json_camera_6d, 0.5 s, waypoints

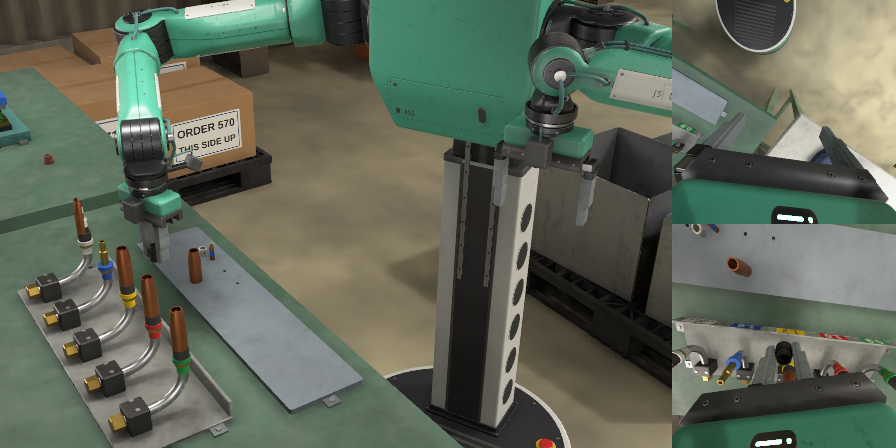R -312 48 1483, 1 88 47, 77 29 -56, 24. L 291 -26 1217, 1 88 47, 85 24 -46, 110. Base. Camera 884, -1 -88 -47
{"right": {"position": [-0.312, 0.048, 1.483], "rotation": [0.634, -0.370, 0.679, 0.773, 0.293, -0.562], "gripper": 0.024}, "left": {"position": [0.291, -0.026, 1.217], "rotation": [0.522, -0.407, 0.750, 0.853, 0.239, -0.464], "gripper": 0.110}, "base": [0.000, 0.000, 0.000]}

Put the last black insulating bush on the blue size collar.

{"right": {"position": [-0.412, 0.006, 1.506], "rotation": [0.634, -0.371, 0.678, 0.773, 0.296, -0.561], "gripper": 0.000}, "left": {"position": [0.291, -0.026, 1.217], "rotation": [0.522, -0.407, 0.749, 0.853, 0.238, -0.465], "gripper": 0.110}, "base": [0.000, 0.000, 0.000]}
